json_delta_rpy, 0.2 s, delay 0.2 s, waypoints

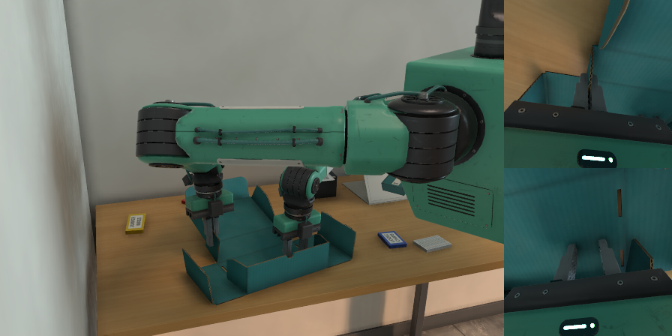R 426 80 15, 6 -2 -100, -33 -95 0, 33. L 591 204 53, -10 5 -99, -33 -94 -1, 2. Base. Camera -217 959 649, 63 -70 -34, -75 -66 0

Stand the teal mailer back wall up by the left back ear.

{"right": {"position": {"x": 0.9, "y": -2.2, "z": -15.8}, "rotation": {"roll": -0.6, "pitch": -0.8, "yaw": -0.6}, "grip": 0.31}, "left": {"position": {"x": -37.6, "y": 10.2, "z": -3.6}, "rotation": {"roll": -6.3, "pitch": -15.2, "yaw": 0.4}, "grip": 0.00}, "base": {"forward": -0.1, "left": 0.0, "turn_left": 0.0}}
